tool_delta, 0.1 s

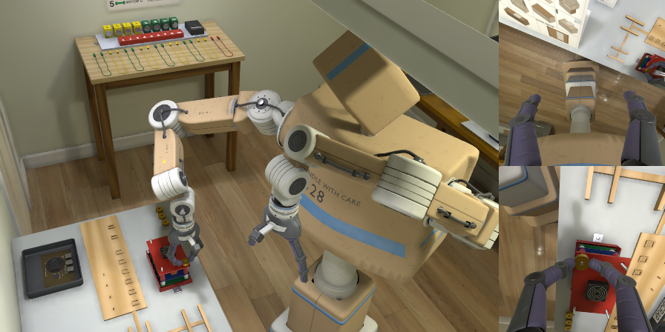R -130 1180 1018, 0 100 0, -87 0 -49, 20, tips 0 -18 146, 0 18 147. L 106 862 757, 0 100 0, -74 0 67, 126, tips 0 75 146, 0 -74 147. Base. Camera 2095, 3 62 78, 100 -5 0

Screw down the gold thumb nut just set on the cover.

R500500499500500474502t500498500i500502500 L500500500500500500500 B500500500
